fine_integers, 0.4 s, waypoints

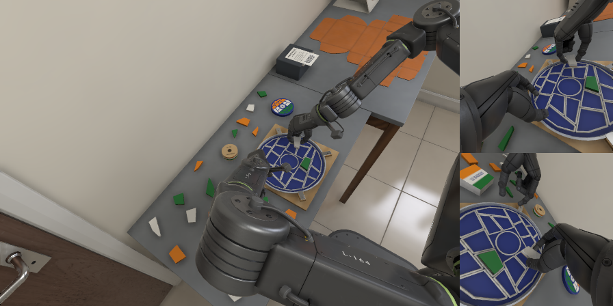R 462 -138 68, -1 -1 -100, 90 43 -1, 9, tips 13 24 104, 13 55 105, 5 37 61, -8 34 54, -18 33 49. L 491 0 69, -23 -27 -94, -76 65 0, 19, tips 13 -17 105, 13 -61 105, 5 -36 62, -8 -34 55, -18 -33 50. Base. Camera 301 350 757, 39 -40 -83, -81 -58 -9
46175,-13776,6772,16804,26536,-230,877,1311,2443,10442,1288,5484,10511,515,3675,6090,-828,3390,5390,-1789,3328,4875,49055,-2,6893,11695,-25540,2161,1918,1300,-1691,10473,1262,-6093,10514,529,-3646,6193,-836,-3360,5530,-1820,-3266,4971,0,0,0

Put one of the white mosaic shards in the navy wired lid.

43724,-3577,4752,20582,23658,13,625,1311,2539,10442,1302,5311,10545,471,3670,6139,-832,3397,5374,-1754,3325,4937,54841,8479,5003,19766,-20756,3525,1714,1300,-1888,10473,1244,-6049,10512,524,-3608,6144,-834,-3385,5550,-1803,-3219,4994,49,-24,0
